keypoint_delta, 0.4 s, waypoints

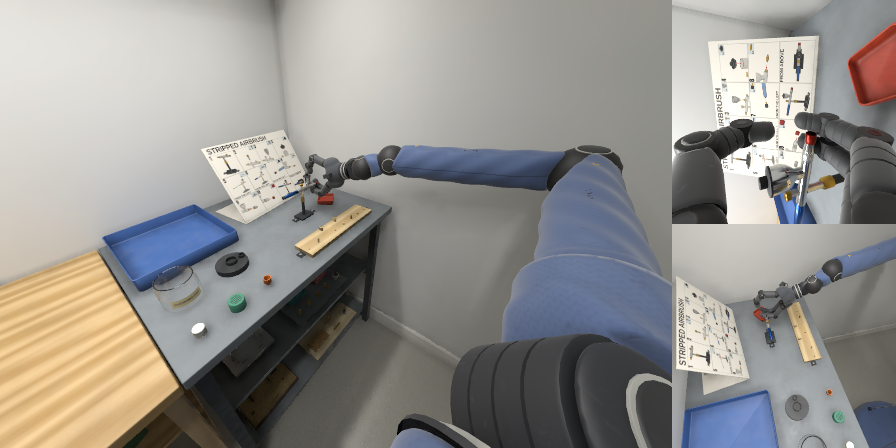R -106 331 868, -74 34 58, 27 94 -21, 25, tips 0 -23 158, 15 21 160, -15 28 164. Base. Camera 466, 0 54 84, 100 0 0

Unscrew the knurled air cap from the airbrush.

R469489523506520497497486504t500500500i500499500m500487494 B500501500
